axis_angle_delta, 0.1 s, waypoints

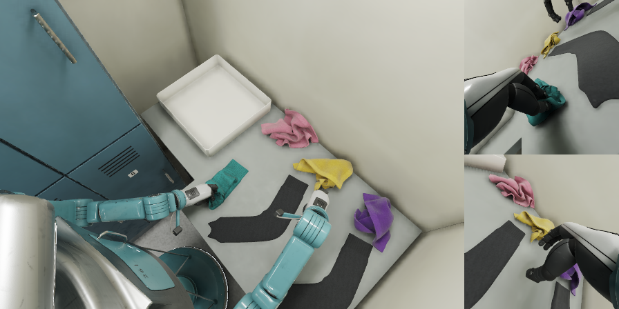R 541 -298 903, 0 0 -100, 100 0 0, 60, tips 15 9 124, 21 84 125, 4 84 125. L 402 11 828, 24 -10 -96, -89 36 -26, 3, tips 15 -37 125, 22 -51 126, 5 -59 123. Base. Camera 266 -257 1744, 31 30 -90, 57 -82 -7

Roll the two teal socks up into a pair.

right position: 0.0 -0.1 -0.1; gripper: 5.9; thumb: 0.0 0.0 0.0; index: 0.0 0.0 0.0; middle: 0.0 0.1 0.0
left position: 0.0 0.0 -0.1; rotation: 0.38 0.92 -0.05 0.7; gripper: 0.0; thumb: 0.4 -3.1 -1.4; index: -0.4 2.2 -1.1; middle: -0.1 0.3 -0.1
base: 0.0 0.0 0.0
